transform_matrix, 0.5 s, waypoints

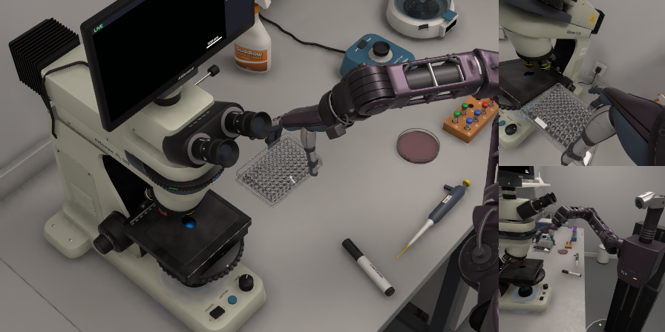R 358 -410 237, 21 24 -95, 79 -62 1, 81, tips 10 -6 104, 21 113 89, 0 83 106, -14 81 102, -30 101 74. Camera 453 492 1298, -2 -64 -77, -100 5 -2
matrix: 0.583 0.786 0.208 0.358 0.747 -0.619 0.243 -0.410 0.319 0.014 -0.948 0.237; gripper: 0.081; thumb: 0.010 -0.006 0.104; index: 0.021 0.113 0.089; middle: 0.000 0.083 0.106; ring: -0.014 0.081 0.102; little: -0.030 0.101 0.074

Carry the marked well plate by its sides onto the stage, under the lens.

matrix: 0.534 0.822 0.197 0.388 0.781 -0.569 0.256 -0.377 0.322 0.017 -0.946 0.235; gripper: 0.077; thumb: 0.003 0.030 0.105; middle: 0.002 0.061 0.104; ring: -0.012 0.063 0.102
